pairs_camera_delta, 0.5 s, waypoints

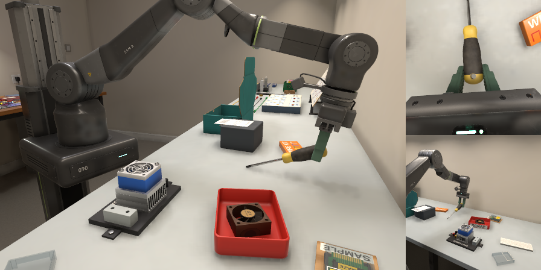R 266 42 608, -14 92 36, 47 -26 85, 32. Camera 1089, -1 -96 -29

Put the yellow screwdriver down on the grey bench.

position x=+10 y=+30 z=+5 rotation rx=-3.0 ry=+1.4 rz=-4.7 grip=-2
